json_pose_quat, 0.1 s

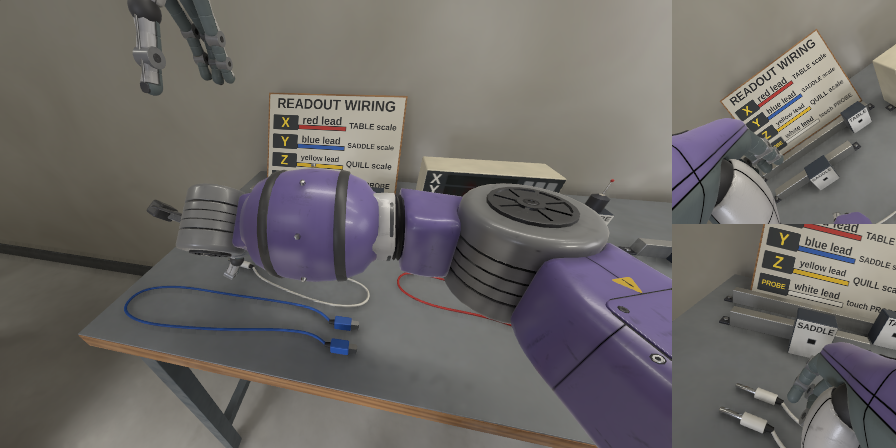R 512 252 50, 6 35 -94, 99 -16 0, 40, tips 15 9 116, 15 85 116, 6 43 75, -10 40 66. L 480 226 361, 0 0 -100, -100 0 0, 96, tips 15 12 123, 21 -106 124, 4 -106 125, -13 -107 122. Base. Camera 205 16 379, 80 15 -58, 19 -98 0
{"right": {"position": [0.512, 0.252, 0.050], "rotation": [0.117, -0.750, -0.636, -0.137], "gripper": 0.040, "thumb": [0.015, 0.009, 0.116], "index": [0.015, 0.085, 0.116], "middle": [0.006, 0.043, 0.075], "ring": [-0.010, 0.040, 0.066]}, "left": {"position": [0.480, 0.226, 0.361], "rotation": [0.000, 0.707, -0.707, 0.000], "gripper": 0.096, "thumb": [0.015, 0.012, 0.123], "index": [0.021, -0.106, 0.124], "middle": [0.004, -0.106, 0.125], "ring": [-0.013, -0.107, 0.122]}, "base": [0.000, 0.000, 0.000]}

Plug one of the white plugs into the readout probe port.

{"right": {"position": [0.516, 0.271, 0.034], "rotation": [0.116, -0.750, -0.637, -0.137], "thumb": [0.014, 0.008, 0.116]}}
